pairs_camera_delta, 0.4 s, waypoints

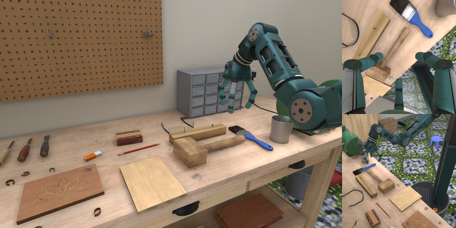R 228 -33 706, 1 93 36, 55 30 -78, 84, tips 0 -50 153, 44 25 153, -44 25 153. Camera 409, -1 -93 -37

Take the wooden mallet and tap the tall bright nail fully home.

position x=-6 y=+114 z=+44 rotation rx=+0.4 ry=-0.4 rz=-0.3 grip=+1 thumb thumb_x=+0 thumb_y=+0 thumb_z=+0 index index_x=+0 index_y=+0 index_z=+0 middle middle_x=+0 middle_y=+0 middle_z=+0
